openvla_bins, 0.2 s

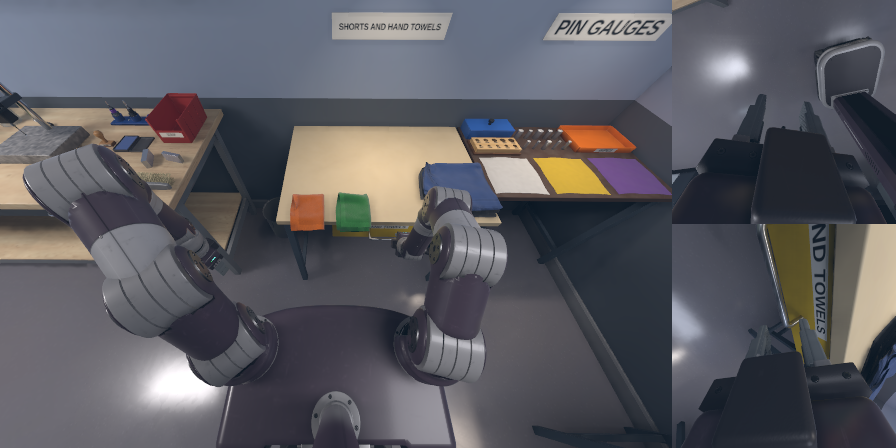R 271 74 972, 7 -7 100, 5 -100 -7, 43. L -392 141 737, -1 55 84, 90 36 -23, 49. Base. Head 0 56. Camera 1593, 0 -56 -83

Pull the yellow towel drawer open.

106 132 128 147 119 119 115 128 128 128 128 128 128 134 128 128 128 128 128
